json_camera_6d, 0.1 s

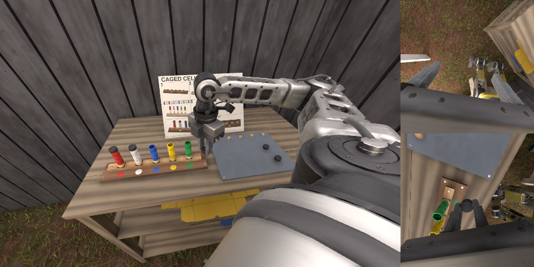R 16 51 456, 0 79 62, 67 46 -58, 24. L -446 154 -5, 0 78 62, 72 -43 54, 110. Base. Head -44 38. Camera 437, 0 -78 -62
{"right": {"position": [0.016, 0.051, 0.456], "rotation": [0.742, -0.417, 0.525, 0.671, 0.457, -0.584], "gripper": 0.024}, "left": {"position": [-0.446, 0.154, -0.005], "rotation": [-0.693, -0.448, 0.565, 0.721, -0.430, 0.544], "gripper": 0.110}, "base": [0.000, 0.000, 0.000], "head": [-0.766, 0.669]}

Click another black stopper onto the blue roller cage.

{"right": {"position": [-0.035, 0.040, 0.451], "rotation": [0.740, -0.417, 0.527, 0.672, 0.458, -0.582], "gripper": 0.000}, "left": {"position": [-0.447, 0.155, -0.005], "rotation": [-0.693, -0.447, 0.565, 0.721, -0.430, 0.544], "gripper": 0.110}, "base": [0.000, 0.000, 0.000], "head": [-0.764, 0.669]}
